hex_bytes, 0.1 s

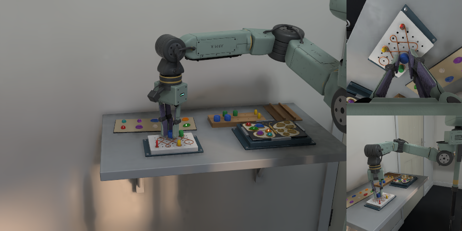R -11 489 1100, 0 100 0, -75 0 66, 20. Camera 537, 0 37 93, 100 1 0

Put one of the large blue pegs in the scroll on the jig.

7FE802815800800800E11
